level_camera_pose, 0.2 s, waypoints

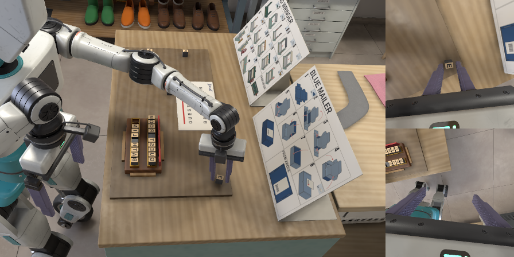R -211 716 420, 0 100 0, -25 0 -97, 128. L 182 964 618, 11 99 -6, 97 -12 -21, 34. Base. Camera 1893, 8 76 64, 100 -10 0
R447679355500600500475500403128 L546741404511599494597488479034 B500500500

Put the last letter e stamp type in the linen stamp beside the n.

L546744404511599494597488479034
